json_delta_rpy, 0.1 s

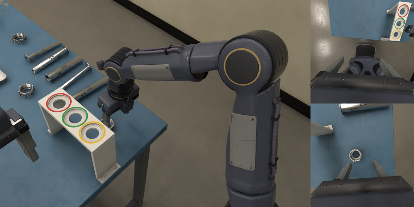R 507 -250 64, 11 2 -99, -8 -100 -3, 66. L 365 97 398, 0 0 -100, 0 -100 0, 110. Base. Camera 135 79 749, 36 -51 -78, -75 -66 8

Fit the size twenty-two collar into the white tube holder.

{"right": {"position": {"x": 1.6, "y": 1.5, "z": -0.7}, "rotation": {"roll": 0.0, "pitch": -1.1, "yaw": 3.9}}}
